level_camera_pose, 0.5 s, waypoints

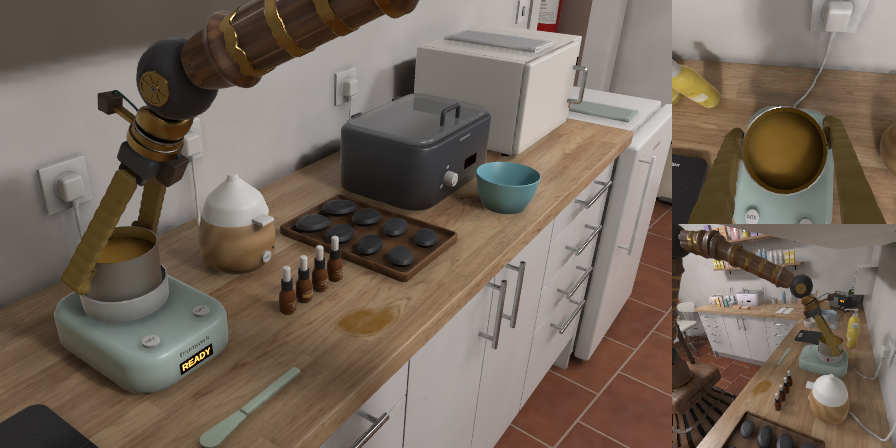R -328 476 807, -45 88 19, 39 0 92, 119. Camera 611, 0 46 89, 100 0 0
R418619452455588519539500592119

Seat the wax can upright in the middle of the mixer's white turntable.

R418620452455588519539500592140
